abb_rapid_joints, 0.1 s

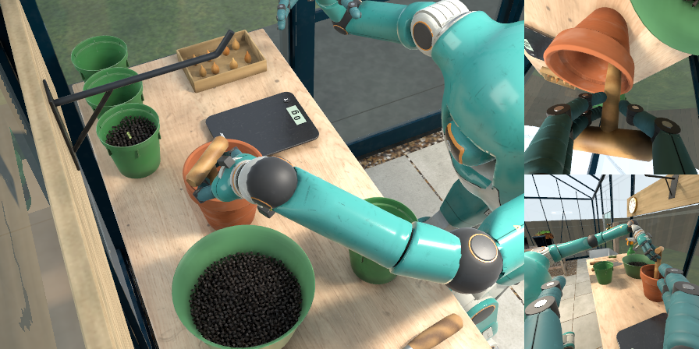R joints 30 64 55 123 -43 74 -112, 359 -271 278, 31 95 -9, 95 -32 0, 126, tips 0 -75 146, 12 74 147, -12 74 147. L joints 121 45 -60 62 -65 65 70, 670 -49 186, 18 -75 -64, 91 37 -17, 15, tips 0 17 144, 12 -15 145, -12 -16 146. Torso joints 353. Camera 826 646 1004, -22 -61 -76, -92 39 -5
T_ROB_R: MoveAbsJ [30.5,63.7,54.7,122.7,-43.3,74.1,-112.1], vmax, fine, tool0;
T_ROB_R: g_MoveTo 126.1;
T_ROB_R: Set_thumb [0.0,-74.9,145.6];
T_ROB_R: Set_index [11.5,73.6,146.7];
T_ROB_R: Set_middle [-11.5,73.6,146.7];
T_ROB_L: MoveAbsJ [120.7,44.6,-59.8,62.1,-65.5,64.9,70.0], vmax, fine, tool0;
T_ROB_L: g_MoveTo 15.4;
T_ROB_L: Set_thumb [0.0,17.0,144.1];
T_ROB_L: Set_index [11.5,-14.8,145.2];
T_ROB_L: Set_middle [-11.5,-16.2,145.8];
Set_torso [353.1];

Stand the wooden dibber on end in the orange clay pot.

T_ROB_L: MoveAbsJ [120.0,44.2,-60.0,61.1,-65.3,65.1,69.4], vmax, fine, tool0;
T_ROB_L: g_MoveTo 0.5;
T_ROB_L: Set_thumb [0.0,-6.2,133.0];
T_ROB_L: Set_index [11.5,4.0,136.4];
T_ROB_L: Set_middle [-11.5,4.4,136.9];
